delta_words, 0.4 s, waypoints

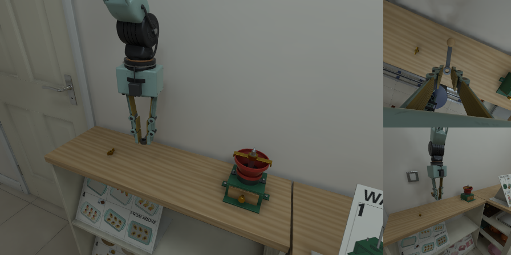R -144 405 650, -2 100 1, 99 2 -14, 27. Camera 1395, 2 49 87, 100 -5 0

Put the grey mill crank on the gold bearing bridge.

R right 109 up 33 near 33 tipnear 1 cw 33 tipright 1 close 14
